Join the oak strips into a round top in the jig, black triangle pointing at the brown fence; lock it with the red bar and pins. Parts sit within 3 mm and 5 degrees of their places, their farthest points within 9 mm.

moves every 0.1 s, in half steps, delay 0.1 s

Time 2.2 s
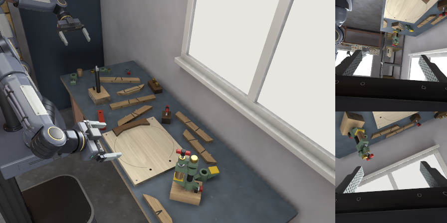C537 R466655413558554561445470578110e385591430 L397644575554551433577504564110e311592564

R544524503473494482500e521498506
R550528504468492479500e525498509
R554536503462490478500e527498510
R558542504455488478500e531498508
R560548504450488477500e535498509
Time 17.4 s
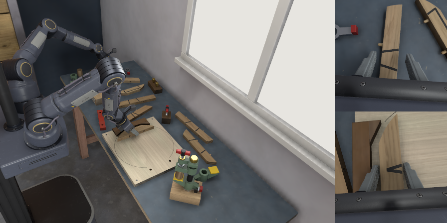C537 R475742522549582531555499416046e454623471 L434736658559580507512500401056e340648621

R499464496
R504468489502500502460
R521478470505500505460
R537488450511500506460
R540502447511500506500e515514417
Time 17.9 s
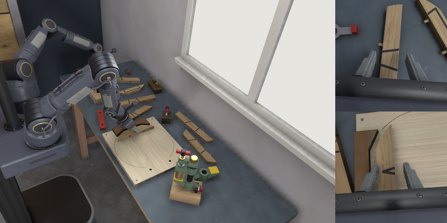C537 R480735516546582534555504416046e451616461 L434736658559580507512500401056e340649621

R532514456509500506500
R515526477505500503466
R501532496
R489524516
R481512525
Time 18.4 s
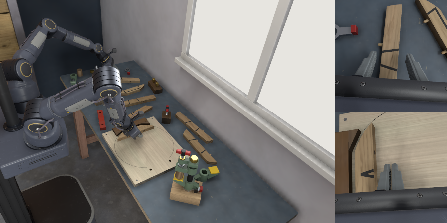C537 R483741512544582538554509417001e456624453 L434736658559580507512500401056e340649621

R481504525
R486500518
R485498521
R484498527
R485500525
